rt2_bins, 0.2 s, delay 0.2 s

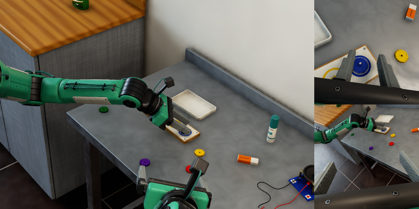R 590 -50 334, -12 92 -37, 98 5 -20, 110. L 620 469 44, 79 9 -61, 11 -99 0, 38. Camera 598 -798 1093, -4 79 -61, 100 8 3

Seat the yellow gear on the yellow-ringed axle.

0 128 128 128 128 128 128 0 143 102 127 128 125 118 144
